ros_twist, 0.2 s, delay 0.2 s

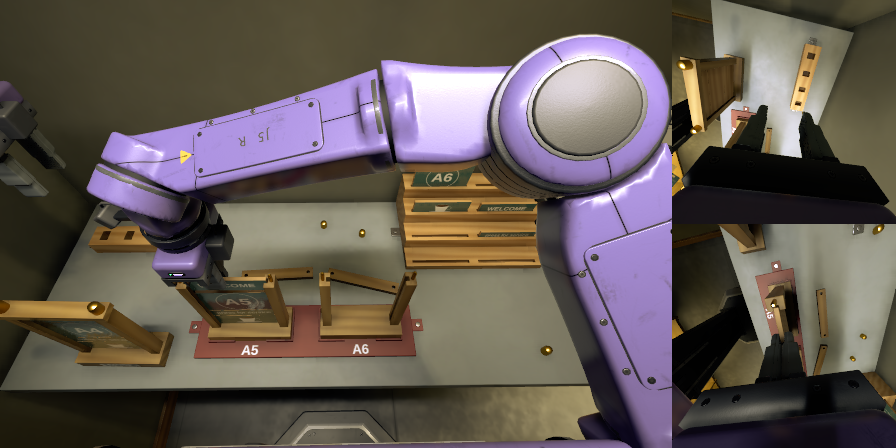R 339 171 221, 0 0 -100, 100 -1 0, 5. L 472 429 301, 0 0 -100, 100 0 0, 46. Head -1 54. Camera 123 -1 655, 58 -1 -81, -2 -100 0

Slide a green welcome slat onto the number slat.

right_twist: {linear: {x: 0.001, y: 0.004, z: -0.001}, angular: {x: 0.00, y: 0.00, z: 0.00}}
right_gripper: {position: 0.024}
left_twist: {linear: {x: 0.000, y: 0.000, z: 0.000}, angular: {x: 0.00, y: 0.00, z: 0.00}}
left_gripper: {position: 0.046}
head: {pan: 0.00, tilt: 0.00}
